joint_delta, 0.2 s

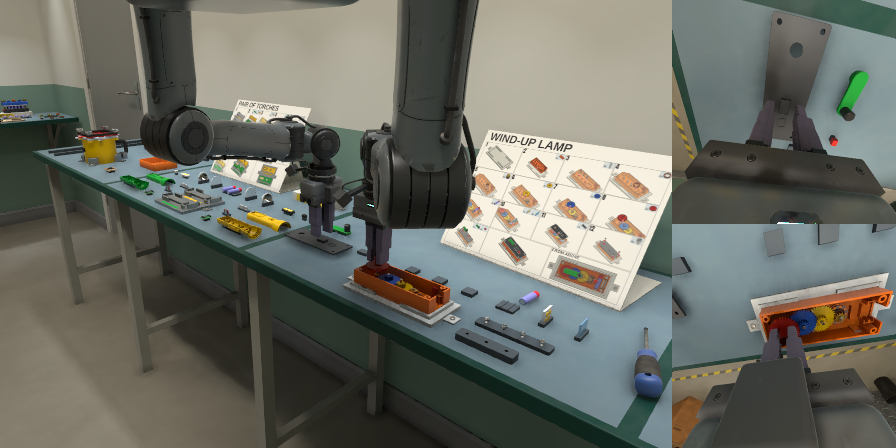R joints 0 0 -46 90 -1 -90 47, 315 35 871, 0 0 -100, 0 -100 0, 12. L joints -5 2 8 91 -34 -85 -64, 388 269 845, 0 0 -100, 100 0 0, 28. Torso joints 608. Base. Camera -362 -514 1245, 67 66 -34, 70 -71 0

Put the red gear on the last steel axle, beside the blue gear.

R498501499500500501500488
